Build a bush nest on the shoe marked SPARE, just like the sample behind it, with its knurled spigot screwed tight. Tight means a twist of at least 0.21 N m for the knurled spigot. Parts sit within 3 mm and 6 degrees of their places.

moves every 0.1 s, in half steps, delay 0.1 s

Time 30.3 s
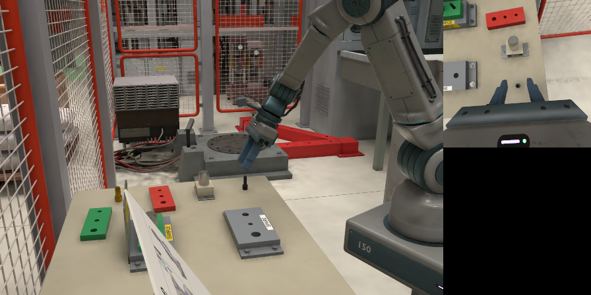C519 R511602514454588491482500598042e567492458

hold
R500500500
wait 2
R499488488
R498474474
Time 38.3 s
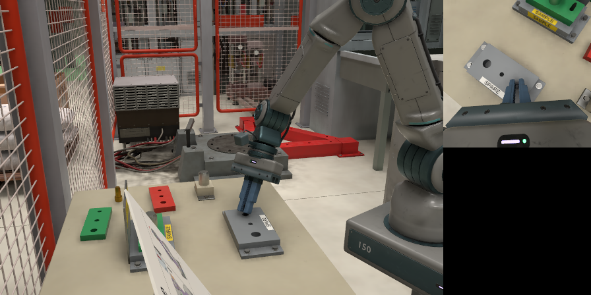C519 R509611465470588463423500564008e569492449

R500504500500500500525
hold
hold
hold
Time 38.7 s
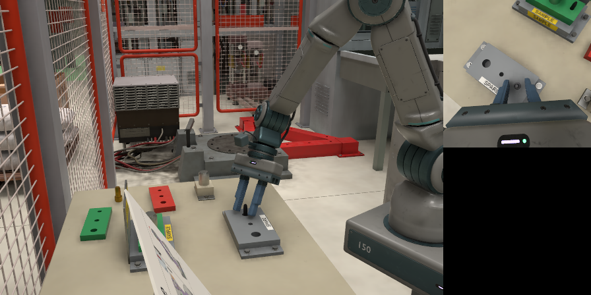C519 R509612465470588463423500564033e568492449

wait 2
R500484500
R498468500
R494454501500504500500
R482450504500512500500
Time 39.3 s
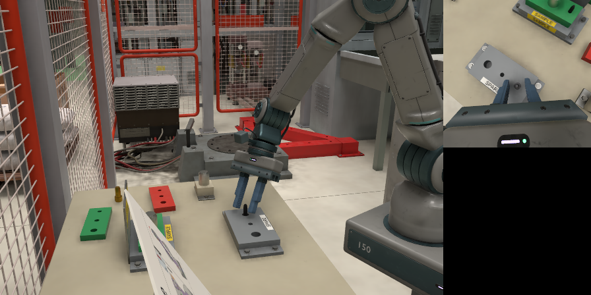C519 R509609465470588463423500563033e571491449

R451446509500522500500
R418448518498532500504
R391456528498538500500
R379464536498540502500e443528471
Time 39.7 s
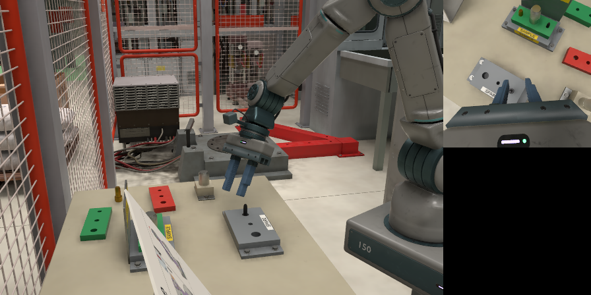C519 R500598467465588467432500574037e575489449

R376472541498536502500e428538470
R374480542498534502504
R374490550500532502500
R374496552501530504500
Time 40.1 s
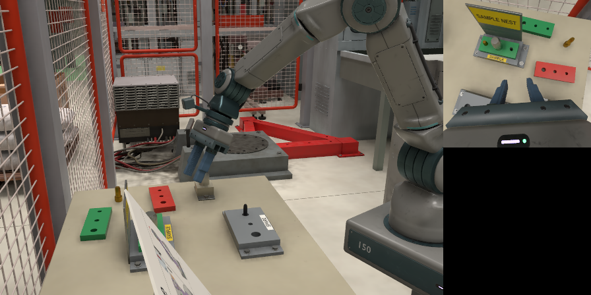C519 R475592475457587476453501588041e562496443

R376504553501526504500
R379508555498522502500
R382516558498520502500
R384522558500518502500
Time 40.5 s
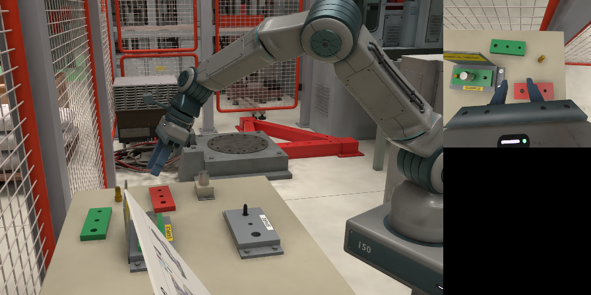C519 R451592485453587485470500595041e544510444

R397528553501514504500
R416532545501510504500
R448534532
R473536518500504502500
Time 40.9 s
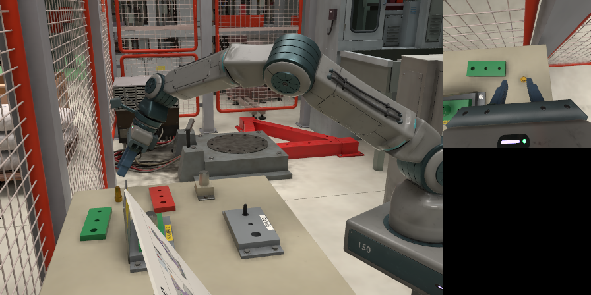C519 R430597495451586490480500598041e530527452

R491532506
R498526502
R500514500e495508495
R500506500
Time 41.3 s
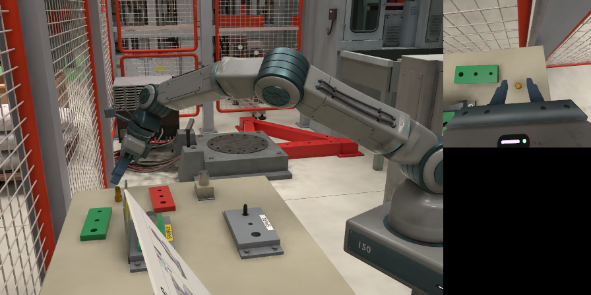C519 R426604497450586491482500598041e526532454

hold
hold
hold
hold
R500510502500500500497
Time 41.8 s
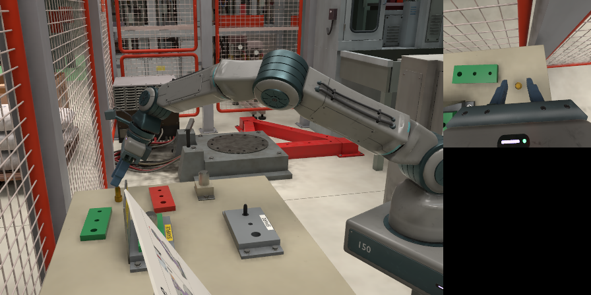C519 R426604497450586491481500598041e526533453

R500522502500500500490
R500534502
R500538502
R500534502
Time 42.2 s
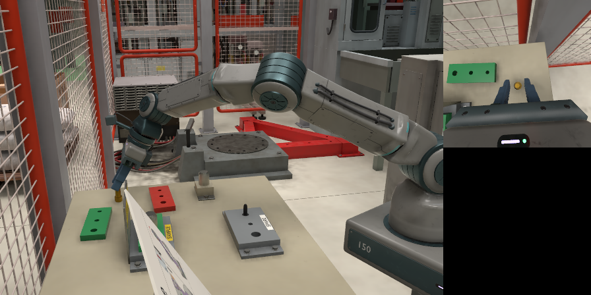C519 R426609498450586491481500598031e525534454

R500522500
R500510498
R500502498500500500497
R500500500
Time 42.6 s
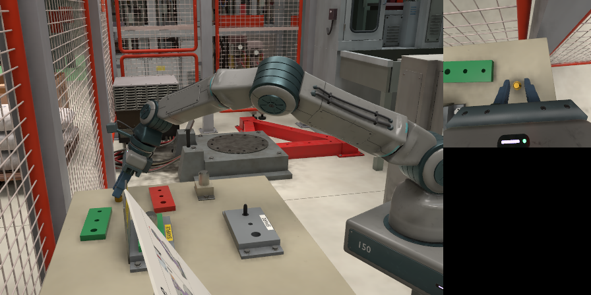C519 R426613498450586491481500598031e524536454

R500500500500500500473
hold
R500500500
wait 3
R500488500
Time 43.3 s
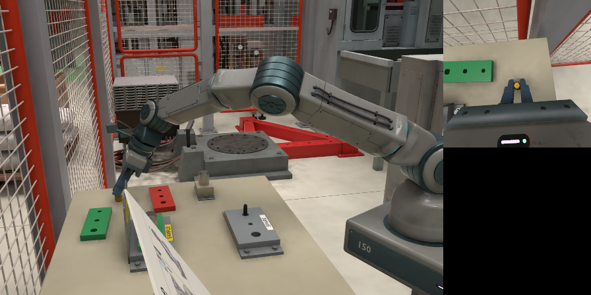C519 R426613498450586491482500598013e524536454

R503476497500498500500
R518468488500490500500
R542468475500482500500
R570466456498472500500
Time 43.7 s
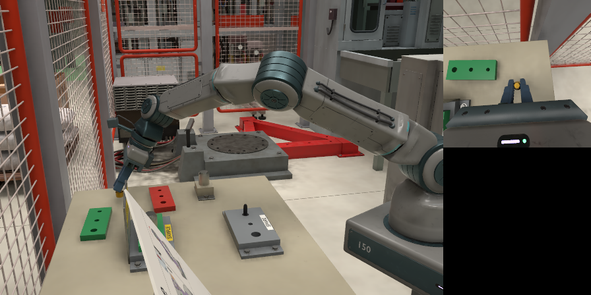C519 R429609496450586489477500597013e526533454

R596462441498464500500e558416473
R612462433500460500500
R618466430500458498500
R620470431500456498500
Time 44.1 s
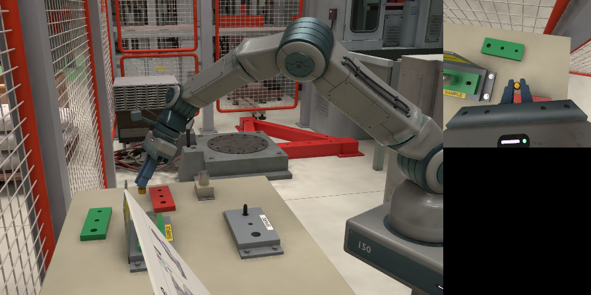C519 R448602485453585477455499589013e537517449

R620472431500456498500
R622476431500458498500
R622480431500458498500
R625484434500460498500
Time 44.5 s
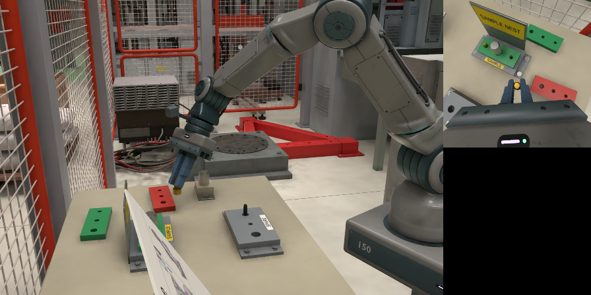C519 R472597471462586465431500572013e553502448

R625488434500462498500
R625494436500462498500
R624502439500464500500
R619512444500466500500
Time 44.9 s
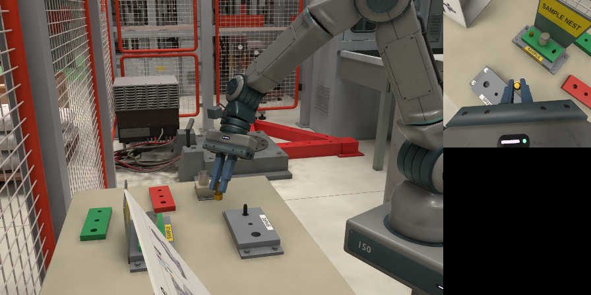C519 R496595458473586456414500552013e570491449

R608524450500470498500
R573536468500478498500
R539542483500486498500
R516538497500492498500
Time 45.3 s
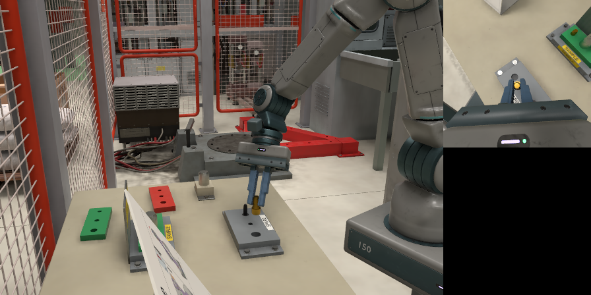C519 R515600449481586452406500535013e582487451

R504528499e473510487
R500514502e483506489
R500506500
hold
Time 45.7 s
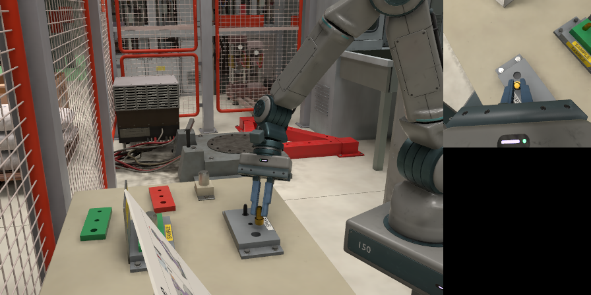C519 R516605449483586451406501533013e577489449

hold
hold
R500500500
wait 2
R495500485
R488502472
R487502466
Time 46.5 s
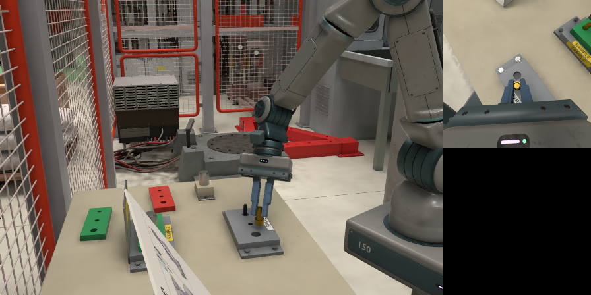C519 R516605448483586451406501533013e576489449

R490502472
R494504483500500502500
R497508495
R498514500
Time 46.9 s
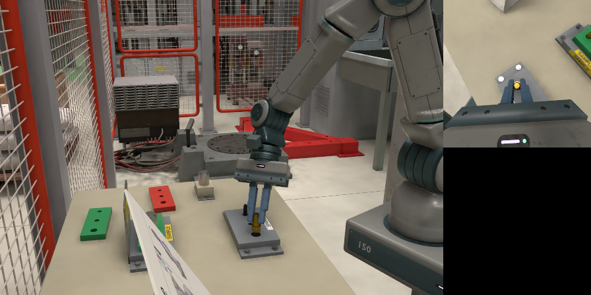C519 R513606442483586452406500533013e576489447

R500520502
R500524500
R500524500
hold
